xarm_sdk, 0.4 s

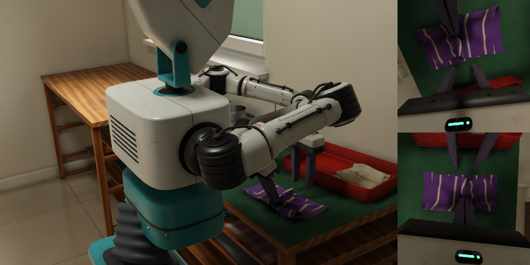R 384 26 27, 42 0 -91, 0 -100 0, 2. L 501 35 43, 0 0 -100, 0 100 0, 50. Base. Camera -364 -935 702, 44 83 -35, 87 -48 -5
right.set_servo_cartesian([384.3, 26.3, 26.7, 179.8, -24.9, 0.2])
right.set_gripper_position(14)
left.set_servo_cartesian([501.1, 35.4, 43.3, 179.8, 0.1, -180.0])
left.set_gripper_position(334)
base.move(0.0, 0.0, 0.0)

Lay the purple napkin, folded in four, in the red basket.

right.set_servo_cartesian([384.3, 26.3, 26.6, 179.8, -24.9, 0.2])
right.set_gripper_position(35)
left.set_servo_cartesian([488.3, 38.3, 18.6, 180.2, 0.0, -180.0])
base.move(0.0, -0.1, 0.0)
